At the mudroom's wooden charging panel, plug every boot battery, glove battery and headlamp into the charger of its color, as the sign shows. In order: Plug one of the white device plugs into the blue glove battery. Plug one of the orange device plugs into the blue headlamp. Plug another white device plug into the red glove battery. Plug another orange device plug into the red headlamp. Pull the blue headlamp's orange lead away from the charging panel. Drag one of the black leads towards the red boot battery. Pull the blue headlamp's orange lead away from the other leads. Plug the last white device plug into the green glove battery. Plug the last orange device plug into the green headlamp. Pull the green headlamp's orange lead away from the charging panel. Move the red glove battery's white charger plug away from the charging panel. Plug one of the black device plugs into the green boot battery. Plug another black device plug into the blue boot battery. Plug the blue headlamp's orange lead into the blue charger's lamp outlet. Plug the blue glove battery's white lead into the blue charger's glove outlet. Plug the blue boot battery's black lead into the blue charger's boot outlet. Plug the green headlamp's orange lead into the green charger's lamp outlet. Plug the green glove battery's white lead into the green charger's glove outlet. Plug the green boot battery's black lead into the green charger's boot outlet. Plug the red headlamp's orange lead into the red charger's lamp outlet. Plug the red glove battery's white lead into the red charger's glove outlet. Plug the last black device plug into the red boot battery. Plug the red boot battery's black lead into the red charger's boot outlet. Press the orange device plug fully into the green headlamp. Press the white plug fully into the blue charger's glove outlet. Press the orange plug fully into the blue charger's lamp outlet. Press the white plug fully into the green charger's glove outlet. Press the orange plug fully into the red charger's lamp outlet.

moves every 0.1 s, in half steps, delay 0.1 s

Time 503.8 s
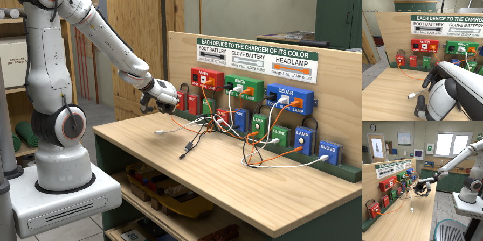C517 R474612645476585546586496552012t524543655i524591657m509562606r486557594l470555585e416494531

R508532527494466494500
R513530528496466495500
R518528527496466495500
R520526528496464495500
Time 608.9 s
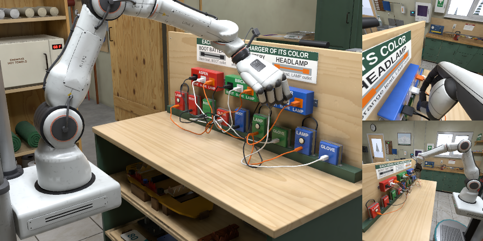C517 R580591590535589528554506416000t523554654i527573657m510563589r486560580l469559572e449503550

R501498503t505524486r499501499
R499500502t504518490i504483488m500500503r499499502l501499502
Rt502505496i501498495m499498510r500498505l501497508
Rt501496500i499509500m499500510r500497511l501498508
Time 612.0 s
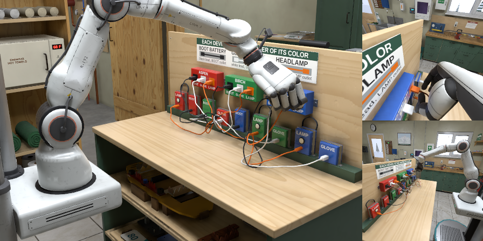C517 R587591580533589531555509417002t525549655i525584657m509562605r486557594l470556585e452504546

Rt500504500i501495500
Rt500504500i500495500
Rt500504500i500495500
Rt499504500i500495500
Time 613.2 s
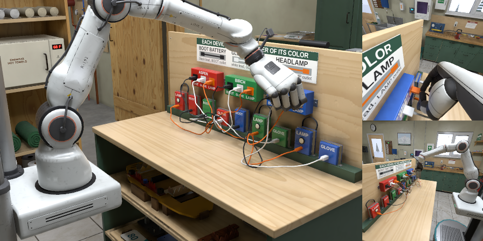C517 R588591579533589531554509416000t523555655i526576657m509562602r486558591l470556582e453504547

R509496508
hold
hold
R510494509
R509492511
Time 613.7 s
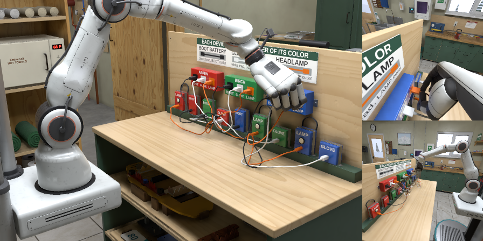C517 R588591579533589530554509416000t523555655i526575657m509562602r486557590l470556582e453505547

R511492512
R513494513
hold
Rt502506498i501495498m499500498r500500499l500500499
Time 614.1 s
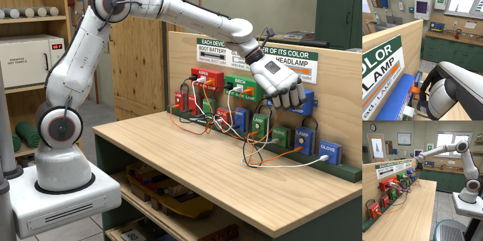C517 R588591579533589530554509416000t523556655i526576657m509562600r486558589l469556581e453505547

hold
Rt502507497i501494497r500501499
hold
R506496509t502508497i501492497m500500499r500501499l501501499
R499496504
R498498503t502504497i501496497m500500501r500499500l501500500
Rt502498499i500503499m500500503r500500503l500499502
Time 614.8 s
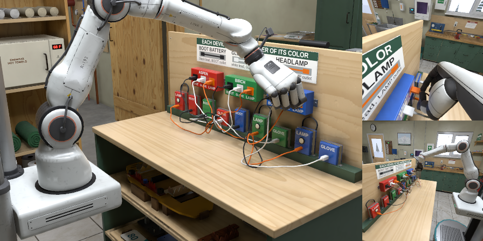C517 R588590580533589531555509417000t523556655i526576657m509562600r486558588l470557580e452504547

Rt501494500i499508500m500499505
Rt501493501i499508501m500500503r500500503l500500503
Rt501493501i499507501m500500503r499500503
Rr500499502l500500502
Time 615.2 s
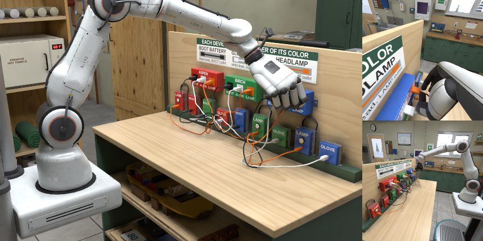C517 R588590580533589531555509417001t523550654i526584657m509562605r486558592l470556583e452504547

Ri500501500
Ri500499500r500499501
Rt500501500
Rt500502500
hold
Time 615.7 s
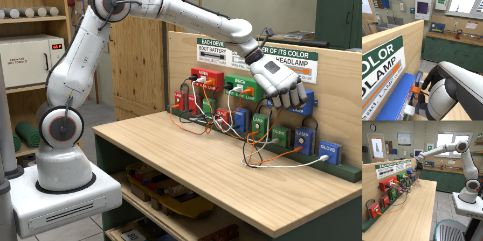C517 R588590580533589531555509417003t525549655i526585657m509562606r486557594l469556584e453504547

hold
R493486493
R483474489
R471462497
R459460514
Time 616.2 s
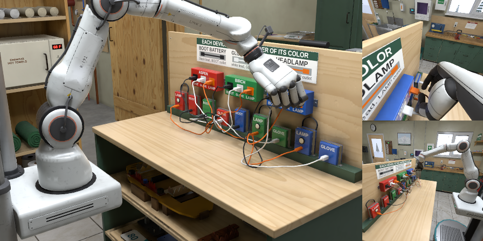C517 R586587579533589531555509417002t525549655i526585657m509562606r486557594l469556584e449502545

R444464537
R430474554
R429484570
R429494580498500499500
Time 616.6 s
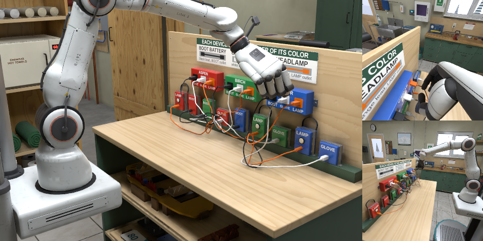C517 R573580588533589531554508417002t525549655i526585657m509562606r486557594l469556584e440499545

R433498585
R433498585
R437498583
R440500578499498502500
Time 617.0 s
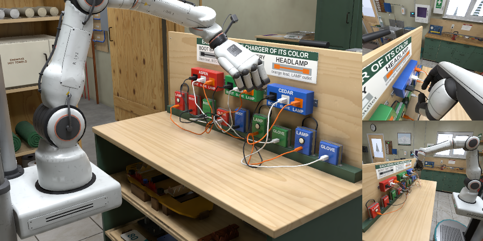C517 R559580606535589529554507416002t525549655i526584657m509562606r486557594l469556584e436499549

R450502570
R458504566
R467506560500500500500
R472508556
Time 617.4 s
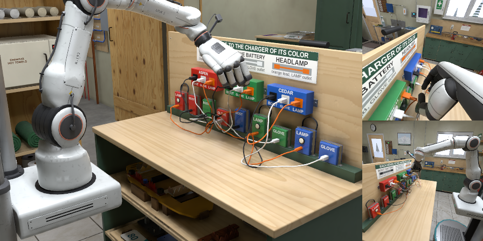C517 R549581621534589528555506416002t525549655i526584657m509562606r486557594l469556584e436500555

R477514552
R483518547
R491512528500498500500
hold
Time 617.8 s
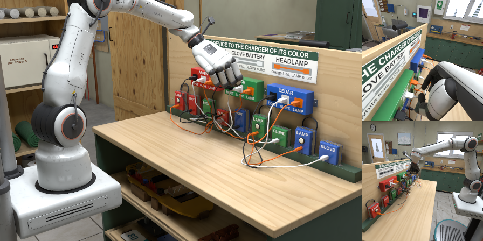C517 R545584632535590528554505416002t525549655i526584657m509562606r486557594l469556584e438503561

hold
hold
hold
R506510502
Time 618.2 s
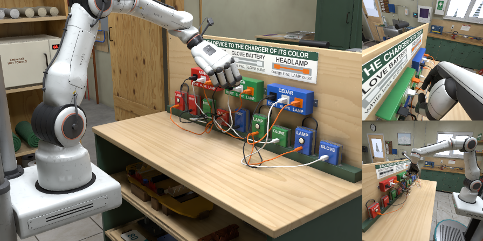C517 R545584633535589528555505417002t525549655i526584657m509562606r486557594l469556584e438503560

R513520506
R513524506
R507520504
R502514501
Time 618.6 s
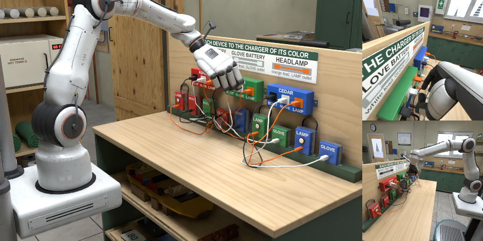C517 R547588634535590528555505417002t525549655i526584657m509562606r486557594l469556584e440504563

R499508497
hold
R499498497
hold
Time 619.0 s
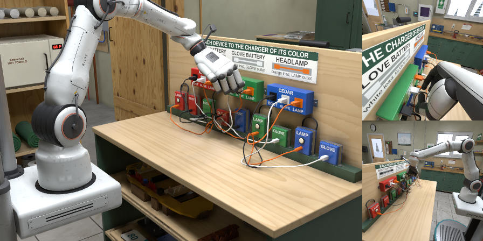C517 R547590634535589528555505417002t525549655i526584657m509562606r486557594l469556584e441505563

Rt500504500i501495500
hold
Rt499504500i500495500
Rt500504500i500495500
Ri500495500
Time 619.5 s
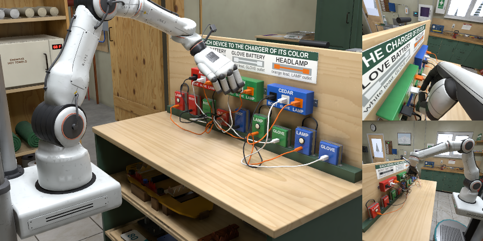C517 R547590634535589528555505417000t524553655i526579657m509562606r486557594l469556584e441505563

Rt500504500i500495500
R500498500t500504500i501494499
R501498503t500500499i501494498
R501498506t501505497i501494496m500500499r500500498l501500499
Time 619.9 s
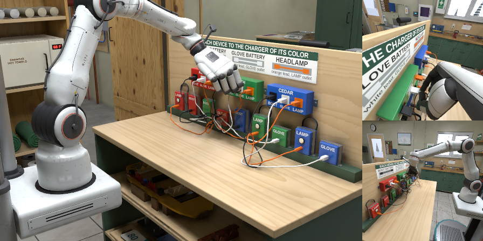C517 R547590635535590528555505417000t524556656i526576658m509561605r486557594l469556584e441505564

R504498505m500500497r500501497l501500498
R505498503i501495497
R508498503m500500497r500501498l500500498
R509498504
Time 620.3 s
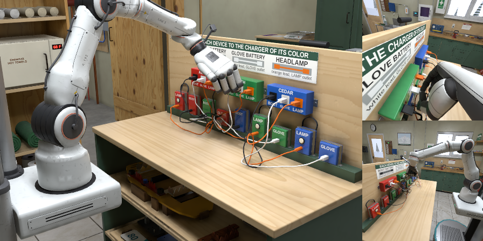C517 R547590635535590528555505417000t523555655i526575657m509562603r486558591l470556583e441505564

R510498507r500500499
R510498507
hold
hold
R505498503
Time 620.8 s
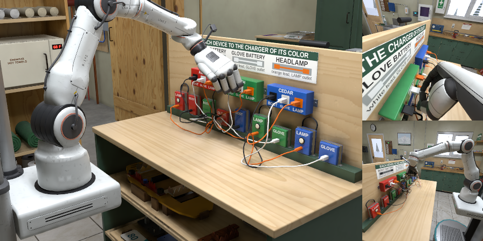C517 R547590635535589528555505416000t523555655i526575657m509562601r486558590l470556581e441505564

R500498500i501495498
Rt502503498i501498498m500500501
Rt502498499i500505499m499500503r500500502l501500502
Rt502494500i499508500r500500503l500500503
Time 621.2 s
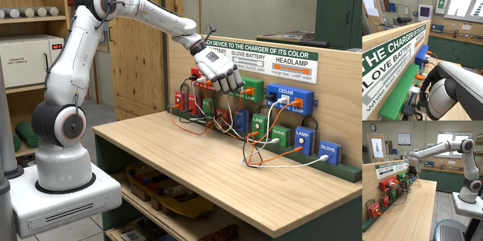C517 R547590635535589528555505417000t524555654i527576656m509562603r486558591l470556582e441505564

R501498498t501494500i498508500m500500503r500500503
Rt500494501i498507501
Rt501496501i499503500
Rt501497501i500501500
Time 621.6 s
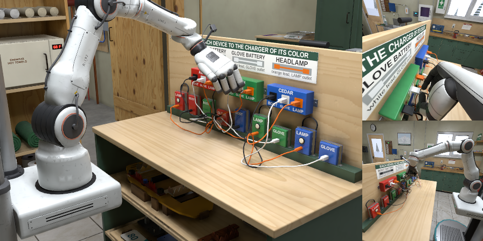C517 R548590636535589528555505417003t524549655i525585657m509562606r486558593l469556584e441505564

Rt501500500i500499500
Rt500501500
hold
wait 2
R491486492
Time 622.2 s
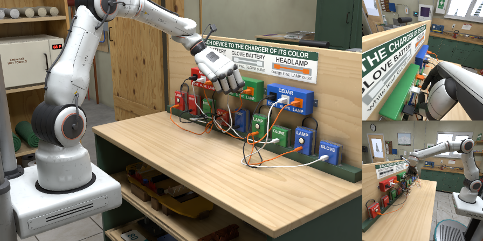C517 R547590636535589528555505417003t525549655i525584657m509562606r486558594l469556584e441505564

R481474489
R471462497
R462462510
R447466532
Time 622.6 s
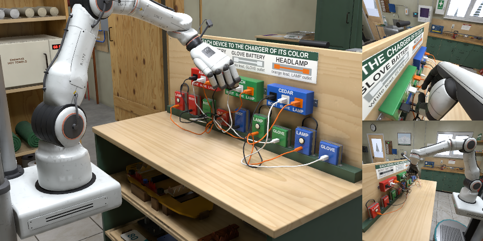C517 R542584636535589528555505417003t525549655i525584657m509562606r486558594l469556584e437503561

R436476551502500501500
R436488566
R441498573502500504500
R447502575
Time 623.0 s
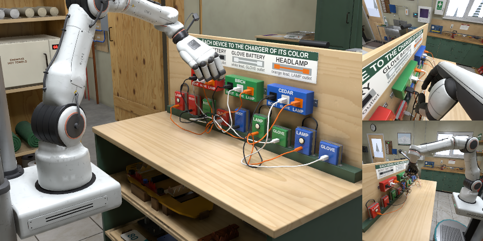C517 R528580649534589529555506416003t525549655i525584657m509562606r486558594l469556584e435504567

R452504571503500502500
R464514567
R477520559503498502500
R489516534
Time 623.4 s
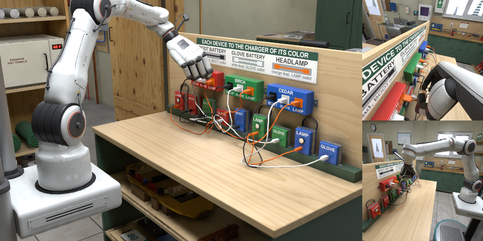C517 R520583665533589530554507416003t525549655i525584657m509562606r486558594l469556584e435510577

R496502509
R499496497
hold
hold
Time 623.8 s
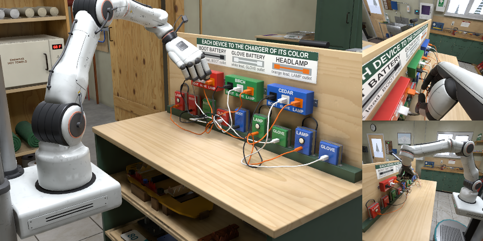C517 R520584666533589531555508417003t525549655i525584657m509562606r486558594l469556584e435511578

hold
hold
hold
R501496496
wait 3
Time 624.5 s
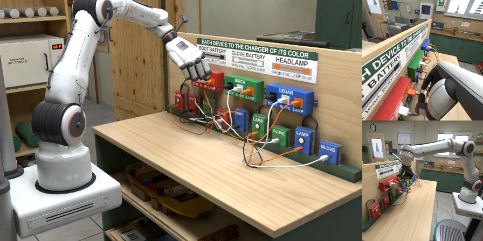C517 R520584666533589531555509417003t525549655i525584657m509562606r486558594l469556584e435510577

R509508501
R516518506
R516524506
R508522503
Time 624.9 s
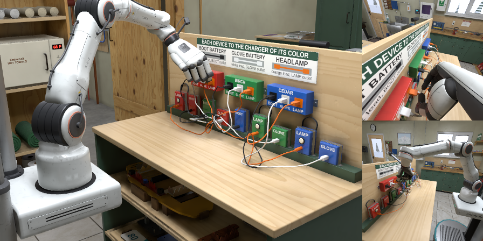C517 R523588668533589531555508417003t525549655i525584657m509562606r486558594l469556584e437512580

R503514499
R499508497
hold
hold
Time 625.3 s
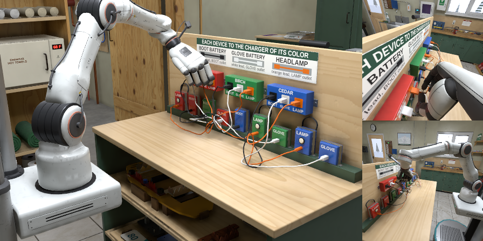C517 R523590668533589531555508417003t525549655i525584657m509562606r486558594l469556584e437513580

hold
Rt500505500i501495500
hold
Rt500504500i501495500
Rt500503500i500495500
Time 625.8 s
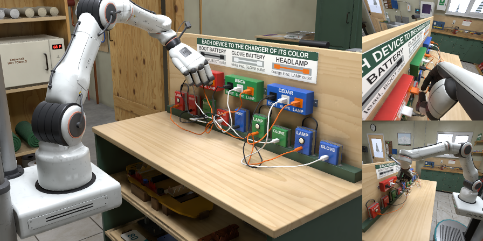C517 R523590668533589531555508417000t525553655i526580657m509562606r486558594l469556584e437513580

Rt500503500i500495500
Rt500504500i500495500
R501498498t500504500
R501498503t500502498i501497498m500500499
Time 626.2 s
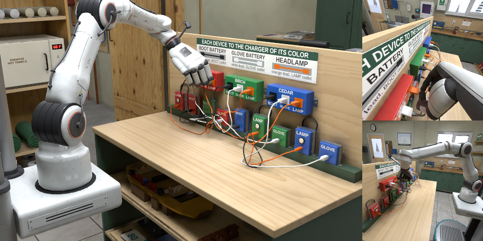C517 R523590668533589531555509417000t524556655i526575658m509561605r486558594l469556584e437513580

R504498505t502511494i503488493m500500496r500500497l501500498
R506498506t503520488i504480487m500499495r500500496l501501496
R507496504t505526485i505474482m500500495r500500496
R510496507m500500495r500500496l501501496
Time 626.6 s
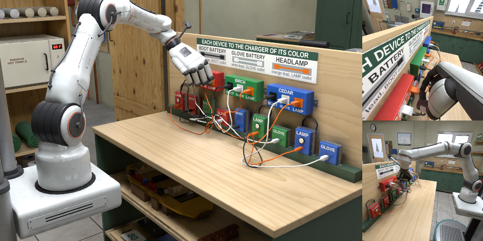C517 R523590668533589530555508417000t524557655i527576658m509561600r486558590l470557581e438514581

R512498508m500500495r500500496l501501497
R514498507m500500496r500501496l501501497
R514498507m500500496r500501496l500501497
Rm500500496r499501496l500501497
